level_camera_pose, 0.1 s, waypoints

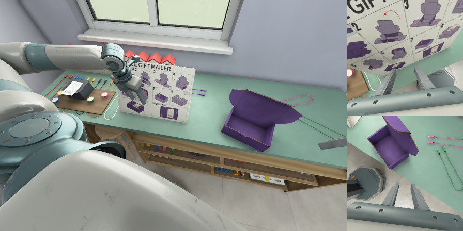R 563 448 191, -8 98 20, 97 3 23, 40. L -184 508 461, 8 98 15, 89 -1 -46, 62. Base. Head 31 54. Camera 1451, 0 81 58, 100 0 0
R641612298492598520597503523040 L454627365508598515589499454062 B500500500 E500500

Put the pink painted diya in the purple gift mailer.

R641612298493598521598503522040 L426627371509598515587500450062 E498500
